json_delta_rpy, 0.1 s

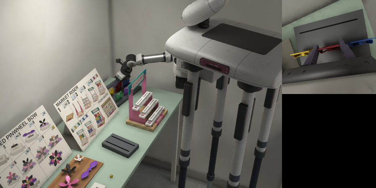R 817 -105 862, 48 5 -87, 10 -99 0, 59. Base. Camera -627 1397 2113, 54 -65 -54, -77 -64 0

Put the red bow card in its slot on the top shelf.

{"arm": {"position": {"x": 0.0, "y": 0.1, "z": 10.1}, "grip": 0.45}}
